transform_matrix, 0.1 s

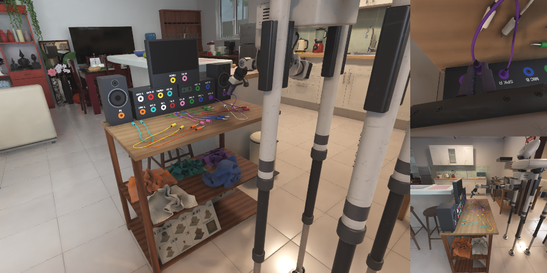R 836 -303 878, 52 11 -85, -20 98 0, 12. Base. Camera -313 671 1209, 77 -51 -39, -57 -82 -5
matrix: -0.830 -0.205 0.518 0.836 -0.176 0.979 0.106 -0.303 -0.529 -0.003 -0.849 0.878; gripper: 0.012
base: 0.000 0.000 0.000

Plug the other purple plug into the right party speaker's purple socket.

matrix: -0.843 -0.091 0.530 0.851 -0.082 0.996 0.041 -0.327 -0.532 -0.009 -0.847 0.867; gripper: 0.000
